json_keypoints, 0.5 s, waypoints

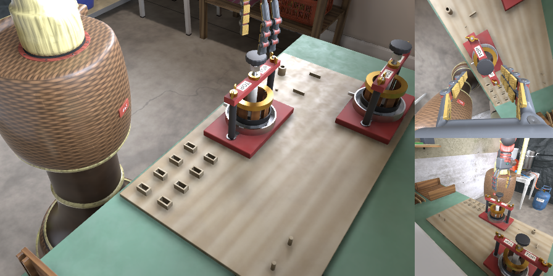R 549 82 1053, 0 0 -100, 68 -73 0, 88. Camera 663 -780 1530, -19 70 -69, 96 26 0
{"arm": {"points": [549.7, 81.3, 1173.0, 512.6, 120.9, 1053.2, 585.9, 42.3, 1052.8]}}

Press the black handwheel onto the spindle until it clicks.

{"arm": {"points": [518.1, 77.4, 1211.0, 479.8, 117.2, 1091.1, 554.9, 36.8, 1090.9]}}
